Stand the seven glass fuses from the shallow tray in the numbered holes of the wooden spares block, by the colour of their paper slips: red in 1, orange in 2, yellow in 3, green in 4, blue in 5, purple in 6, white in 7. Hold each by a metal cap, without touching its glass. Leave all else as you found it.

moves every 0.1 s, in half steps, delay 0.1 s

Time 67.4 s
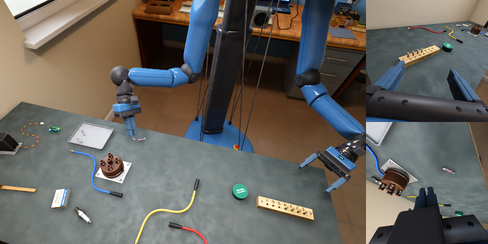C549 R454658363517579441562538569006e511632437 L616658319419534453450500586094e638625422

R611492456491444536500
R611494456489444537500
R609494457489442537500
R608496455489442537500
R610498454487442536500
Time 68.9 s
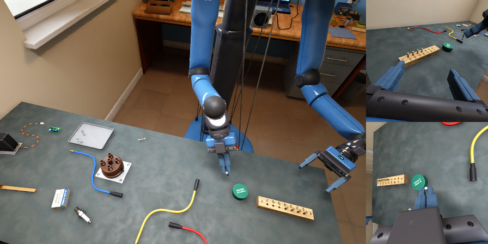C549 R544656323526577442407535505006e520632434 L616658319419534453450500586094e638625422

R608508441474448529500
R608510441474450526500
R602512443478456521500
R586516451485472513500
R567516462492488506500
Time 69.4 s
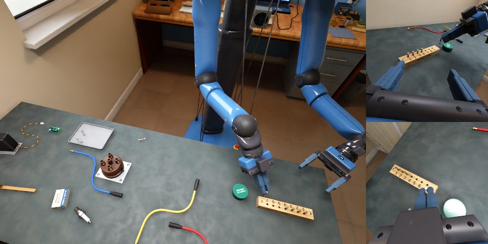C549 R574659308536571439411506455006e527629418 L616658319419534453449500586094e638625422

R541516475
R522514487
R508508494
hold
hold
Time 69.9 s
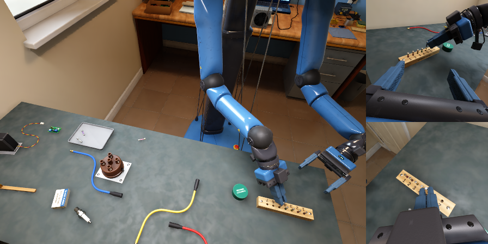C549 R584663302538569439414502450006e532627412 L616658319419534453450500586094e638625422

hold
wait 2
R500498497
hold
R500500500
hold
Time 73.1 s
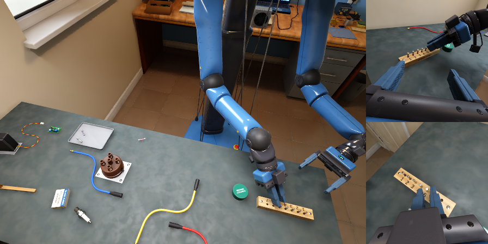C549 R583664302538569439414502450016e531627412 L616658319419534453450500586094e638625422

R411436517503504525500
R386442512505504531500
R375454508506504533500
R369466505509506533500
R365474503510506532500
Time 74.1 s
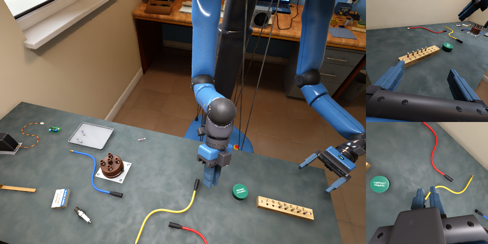C549 R519643308492587451419466453016e521627409 L616658319419534453450500586094e638625422

R365490525520506525500
R366492532522504524500
R366492536523504523500
R368496542525506521500
R370498548527506520500
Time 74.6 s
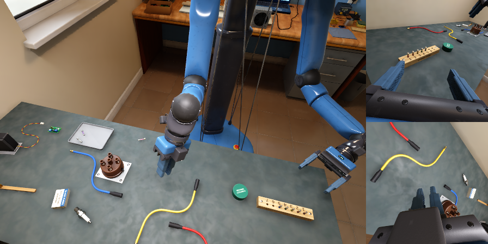C549 R483641316471591469425459448016e513625404 L616658319419534453450500586094e638625422

R371500553526506519500
R374502558527506518500
R379504564530506515500
R382506569531506512500
R385510572531506510500
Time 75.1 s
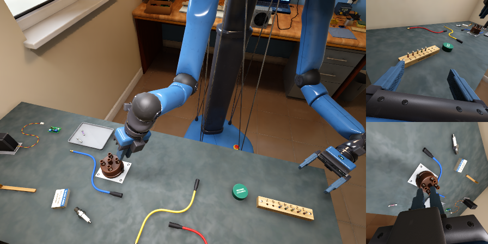C549 R449642332457590495428462442016e503622402 L616658319419534453450500586094e638625422

R387514576531508510500
R390518580533508508500
R393522584535508505500
R397530583536508502500
R403536581536510502500
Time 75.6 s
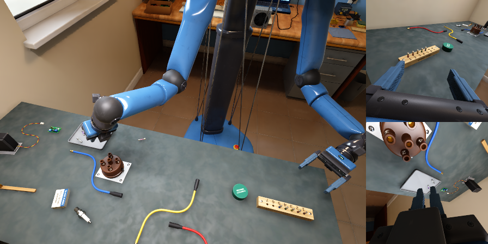C549 R419647354453584526425477438016e492619402 L616658319419534453450500586094e638625422

R411548575536510499500
R420558567534510496500
R440562547527508496500
R461560528519506496500
R481546511510504497500
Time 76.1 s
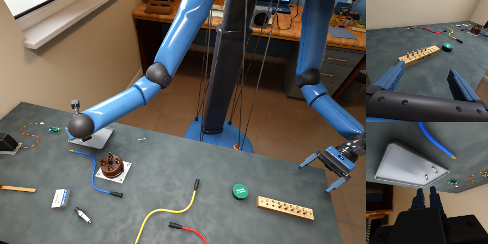C549 R398661371459574553419498441016e478610398 L616658319419534453450500586094e638625422

R493528505
R500514503
hold
hold
hold
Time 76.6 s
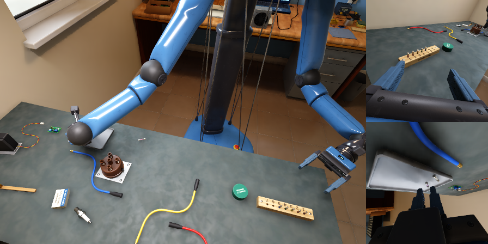C549 R396667372460573556419500442016e474605395 L616658319419534453450500586094e638625422

R491506509
R484510519
R483516524
R487520519
R492516513
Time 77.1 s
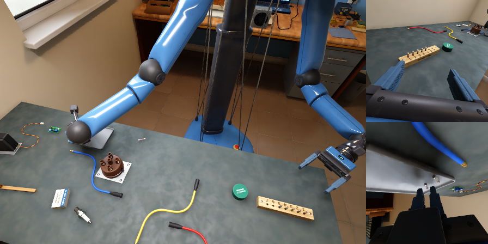C549 R393670376460573556419500442016e472605396 L616658319419534453450500586094e638625422

R498510504
R500506500
hold
hold
hold
R500500500500502500497
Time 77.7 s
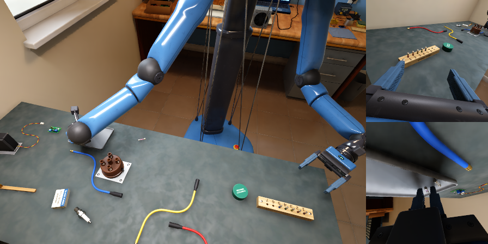C549 R393672377460573556419500442016e471604396 L616658319419534453450500586094e638625422

hold
R500498500500500500500
hold
hold
R501500502500500500497
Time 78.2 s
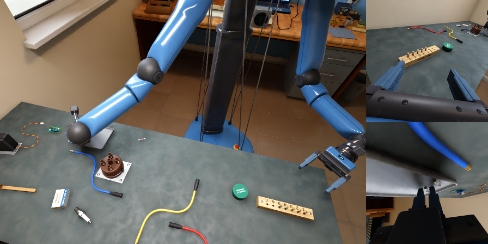C549 R393672377460573556418500442013e471604396 L616658319419534453450500586094e638625422

hold
R500500500500500500497
hold
hold
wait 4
R502476499
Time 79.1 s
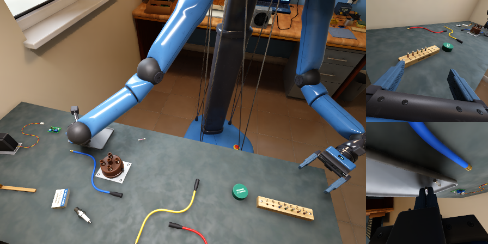C549 R393672377460573556418500442006e471604396 L616658319419534453450500586094e638625422

R506454498
R524448493494498502500
R542450487488496504500
R550450484485496506500
R565454478479494505500
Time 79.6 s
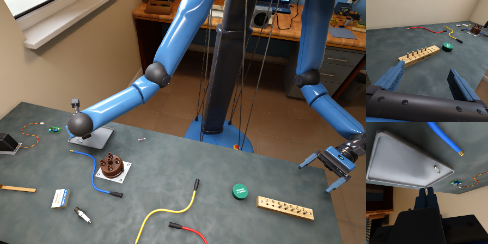C549 R398662375458575551419496441006e479612401 L616658319419534453450500586094e638625422

R590458468471492504500
R610464461465492503500
R620470459464492501500
R625478455463492499500
R626484452460492496500
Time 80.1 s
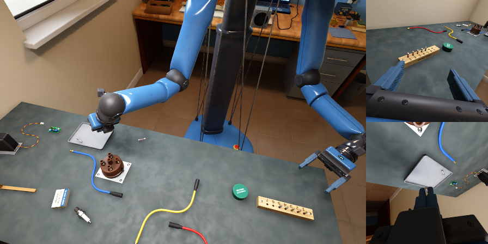C549 R423651366452584525424475439006e497625412 L616658319419534453450500586094e638625422

R627488451461492491500
R630492452463492489500
R632496451464492487500
R631498449464492484500
R631498449464492481500
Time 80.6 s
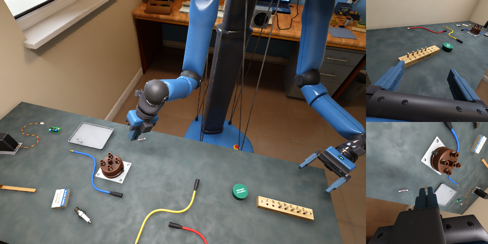C549 R458647352457590491427459446006e511631423 L616658319419534453450500586094e638625422

R632502448467494477500
R632504448468494476500
R632504448471492474500
R632506448472492471500
R633508445474492470500
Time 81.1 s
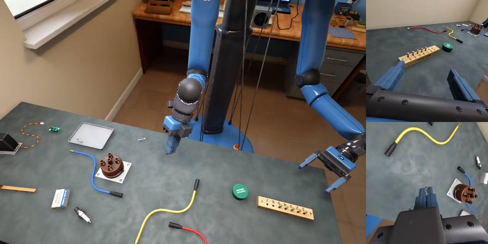C549 R494648338476589461422459453006e518632431 L616658319419534453450500586094e638625422

R634510447477492467500
R632510448480492468500
R632512448483492466500
R632514448485492464500
R632516448487492465500
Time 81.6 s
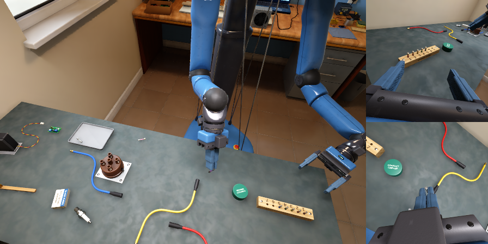C549 R530651324504582443415473455006e520632431 L616658319419534453450500586094e638625422

R632518448488492466500
R628520448491492467500
R622526450495492469500
R608526455497494475500
R587528463
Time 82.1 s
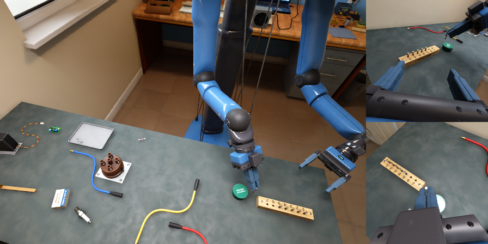C549 R565656309532571438413495451006e525630421 L616658319419534453449500586094e638625422

R562526473
R536522485499500498500
R517516493
hold
hold
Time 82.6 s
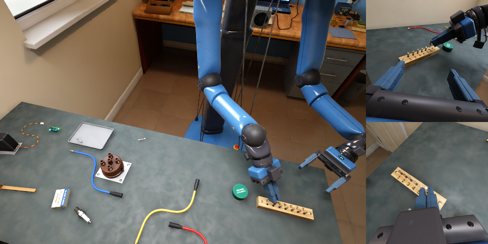C549 R579663303537569437414500450006e530628414 L616658319419534453450500586094e638625422

hold
hold
R499504498501500502500
R499508498
R500508500501500502500
R500506500
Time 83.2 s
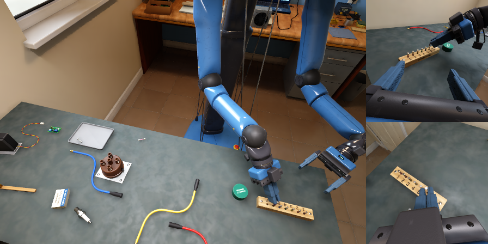C549 R579664303536569438414500450006e530628414 L616658319419534453450500586094e638625422

R500506500
R498506501
R498504501
hold
hold
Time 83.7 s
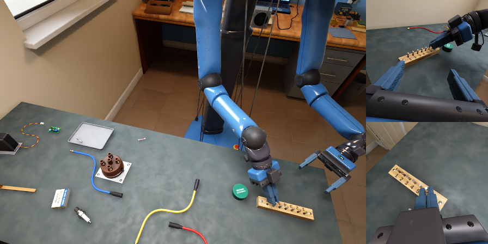C549 R579666303536570438414499450006e530628414 L616658319419534453450500586094e638625422

hold
R500504500
R500508500
R500508500
R501504502500500500510
R501502502
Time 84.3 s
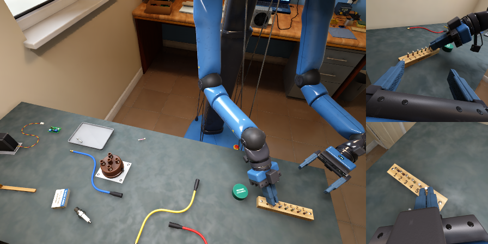C549 R579667303536570438414499450006e530628414 L616658319419534453450500586094e638625422

R500500500
hold
hold
hold
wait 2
R495478503
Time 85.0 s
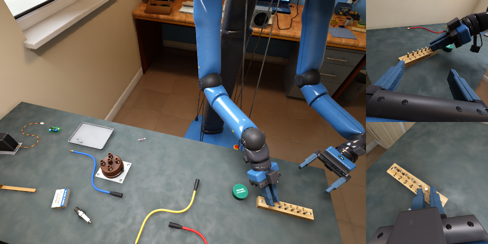C549 R579667303536570438414499450016e530628414 L616658319419534453450500586094e638625422

R485454510500500503500
R451440525499502513500
R416436537500502524500
R394442544503502532500
R382454545504502534500
